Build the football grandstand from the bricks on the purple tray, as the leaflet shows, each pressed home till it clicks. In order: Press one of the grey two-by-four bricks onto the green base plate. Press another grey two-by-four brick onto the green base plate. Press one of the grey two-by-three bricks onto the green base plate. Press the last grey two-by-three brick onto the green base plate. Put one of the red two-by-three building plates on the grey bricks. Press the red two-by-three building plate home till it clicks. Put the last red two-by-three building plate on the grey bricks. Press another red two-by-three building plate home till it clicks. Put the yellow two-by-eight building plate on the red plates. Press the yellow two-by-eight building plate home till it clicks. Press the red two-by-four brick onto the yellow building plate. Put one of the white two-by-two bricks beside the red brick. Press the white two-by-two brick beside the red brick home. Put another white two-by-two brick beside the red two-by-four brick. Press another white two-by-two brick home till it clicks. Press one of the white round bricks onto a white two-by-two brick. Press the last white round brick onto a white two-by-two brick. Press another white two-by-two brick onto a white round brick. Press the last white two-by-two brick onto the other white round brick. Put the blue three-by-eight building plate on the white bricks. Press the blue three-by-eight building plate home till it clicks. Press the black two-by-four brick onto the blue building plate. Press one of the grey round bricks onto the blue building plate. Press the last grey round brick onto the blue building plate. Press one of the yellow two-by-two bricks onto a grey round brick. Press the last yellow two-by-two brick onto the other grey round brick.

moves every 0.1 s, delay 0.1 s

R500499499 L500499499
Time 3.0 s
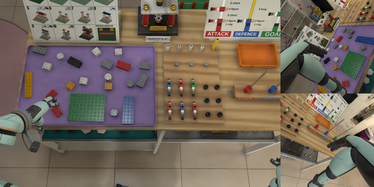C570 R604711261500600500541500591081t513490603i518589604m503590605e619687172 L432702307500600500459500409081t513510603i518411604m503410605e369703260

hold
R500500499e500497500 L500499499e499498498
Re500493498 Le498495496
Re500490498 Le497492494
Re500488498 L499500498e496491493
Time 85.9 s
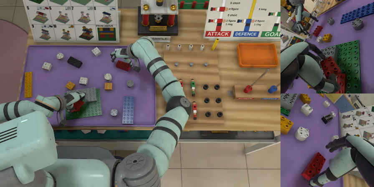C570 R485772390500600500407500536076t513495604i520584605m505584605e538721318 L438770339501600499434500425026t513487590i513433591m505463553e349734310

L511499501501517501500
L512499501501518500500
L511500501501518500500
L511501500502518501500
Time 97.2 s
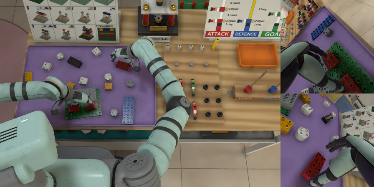C570 R485772390500600500407500536076t513495604i520584605m505584605e538721318 L442773340487599499402487486049t513503605i513419605m505464562e354717324

L498502499499500502500
hold
L499499499
hold
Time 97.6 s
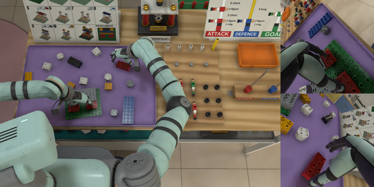C570 R485772390500600500407500536076t513495604i520584605m505584605e539721318 L441774340483599497402483486049t513503605i513419605m505464562e355716325

hold
L500501499501500501500
L500503499
L500504499501499500500
L499504499
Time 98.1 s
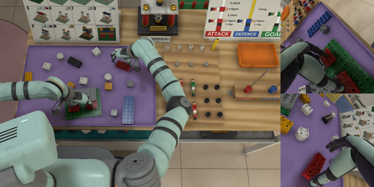C570 R485772390500600500407500536076t513495604i520584605m505584605e539721318 L441775340482598498403482486049t513503605i513419605m505464562e355717325

L499504499
L500505499i500499501
L499507499
L499508499
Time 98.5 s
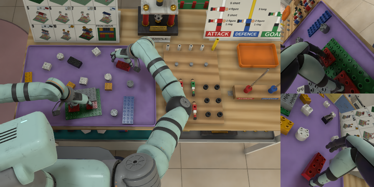C570 R485772390500600500407500536076t513495604i520584605m505584605e538721318 L441776340484599498403483485049t513503605i513419605m505464562e355718324

L499508500
hold
Li501498499
hold
